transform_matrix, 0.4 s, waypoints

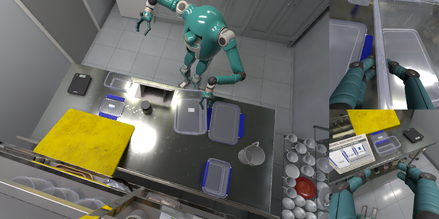R 469 -273 1221, 72 13 -68, 17 -99 0, 59, tips 0 -39 145, 12 38 147, -12 38 147. L 503 484 947, 62 35 -70, 55 -83 7, 0, tips 0 8 145, 12 -7 146, -12 -5 147. Base. Camera 1049 649 2246, -22 -28 -93, -72 69 -4
right matrix: 0.668 0.171 0.724 0.469 0.115 -0.985 0.127 -0.273 0.736 -0.002 -0.677 1.221; gripper: 0.059; thumb: 0.000 -0.039 0.145; index: 0.012 0.038 0.147; middle: -0.012 0.038 0.147
left matrix: 0.556 0.548 0.625 0.503 0.428 -0.833 0.350 0.484 0.713 0.073 -0.698 0.947; gripper: 0.000; thumb: 0.000 0.008 0.145; index: 0.012 -0.007 0.146; middle: -0.012 -0.005 0.147
base: 0.000 0.000 0.000

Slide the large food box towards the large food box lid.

right matrix: 0.667 0.171 0.726 0.469 0.115 -0.985 0.127 -0.273 0.737 -0.001 -0.676 1.221; thumb: 0.000 -0.038 0.145; middle: -0.012 0.036 0.147
left matrix: 0.559 0.546 0.624 0.487 0.428 -0.834 0.347 0.474 0.710 0.073 -0.700 0.948; thumb: 0.000 -0.015 0.132; index: 0.012 0.010 0.137; middle: -0.012 0.013 0.137
base: 0.001 0.000 0.000
